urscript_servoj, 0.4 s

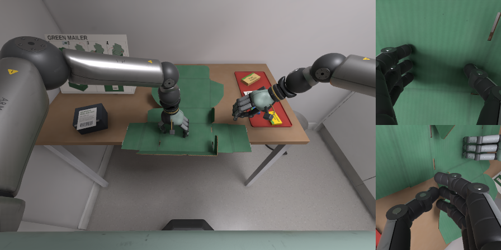R joints 103 60 -114 101 -44 29 52, 555 -205 928, 8 64 -76, 2 77 64, 0, tips 0 -7 144, 23 4 146, 0 7 147, -23 2 146. L joints 98 15 -115 89 -66 7 72, 546 59 820, 3 -1 -100, 3 100 -1, 75, tips 0 47 145, 23 -45 146, 0 -45 147, -23 -45 147. Torso joints 686. Base. Head 0 52. Camera 126 -1 1406, 61 0 -79, 0 -100 0
servoj([1.7993, 1.0496, -1.9858, 1.7559, -0.7640, 0.5143, 0.9143]) # right
rq_move(255) # right
set_thumb([0.000, -0.007, 0.144]) # right
set_index([0.023, 0.004, 0.146]) # right
set_middle([0.000, 0.007, 0.147]) # right
set_ring([-0.023, 0.002, 0.146]) # right
servoj([1.7051, 0.2592, -2.0062, 1.5473, -1.1509, 0.1153, 1.2630]) # left
rq_move(104) # left
set_thumb([0.000, 0.047, 0.145]) # left
set_index([0.023, -0.045, 0.146]) # left
set_middle([0.000, -0.045, 0.147]) # left
set_ring([-0.023, -0.045, 0.147]) # left
set_torso([0.686])
set_base([0.000, 0.000, 0.0000])
set_head([-0.0026, 0.9088])

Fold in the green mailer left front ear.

servoj([1.8189, 1.0092, -1.9804, 1.7857, -0.8041, 0.4592, 0.9482]) # right
set_thumb([0.000, -0.008, 0.144]) # right
set_index([0.023, 0.006, 0.146]) # right
set_middle([0.000, 0.006, 0.146]) # right
set_ring([-0.023, 0.005, 0.146]) # right
servoj([1.7251, 0.2662, -1.9945, 1.5896, -1.1754, 0.0987, 1.2950]) # left
rq_move(103) # left
set_thumb([0.000, 0.048, 0.145]) # left
set_index([0.023, -0.052, 0.147]) # left
set_middle([0.000, -0.043, 0.147]) # left
set_ring([-0.023, -0.043, 0.147]) # left
set_torso([0.685])
set_base([0.000, 0.000, 0.0002])
